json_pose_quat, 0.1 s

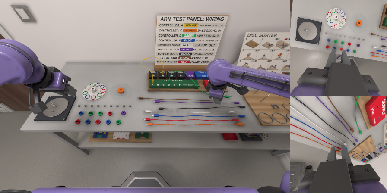R 481 -366 119, 2 -44 -90, 81 -52 28, 21. L 421 290 245, 37 0 -93, 0 -100 0, 21. Head 0 52. Camera 125 0 594, 62 0 -78, 0 -100 0
{"right": {"position": [0.481, -0.366, 0.119], "rotation": [0.206, 0.867, 0.443, -0.092], "gripper": 0.021}, "left": {"position": [0.421, 0.290, 0.245], "rotation": [0.001, -0.982, 0.003, -0.191], "gripper": 0.021}, "head": [-0.001, 0.902]}

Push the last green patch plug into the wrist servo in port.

{"right": {"position": [0.512, -0.403, 0.114], "rotation": [0.238, 0.809, 0.509, -0.172]}, "left": {"position": [0.422, 0.291, 0.245]}}
